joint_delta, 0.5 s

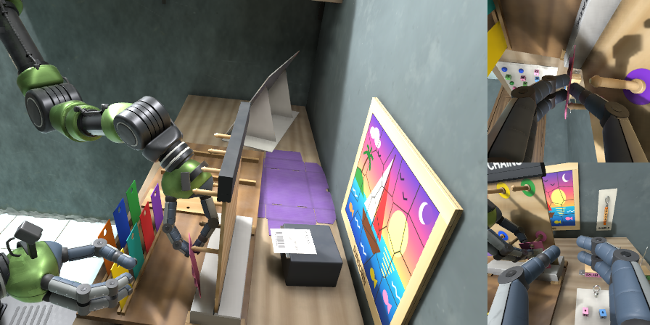R joints 60 -3 115 89 -99 24, 481 -458 201, 100 -3 -9, -3 -100 0, 22, tips 0 -20 145, 12 19 147, -12 19 146. L joints -48 41 69 -16 -58 -122, 581 -349 147, 8 -52 -85, 99 -3 11, 0, tips 0 8 145, 12 -7 146, -12 -7 146. Torso joints 585. Base. Camera 565 -845 614, 16 85 -50, 99 -13 9

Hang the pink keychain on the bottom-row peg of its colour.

R500500500500500500499t500500500i500500500m500500500 L488501491422509567500t500496498i500504499m500503499 B500500500
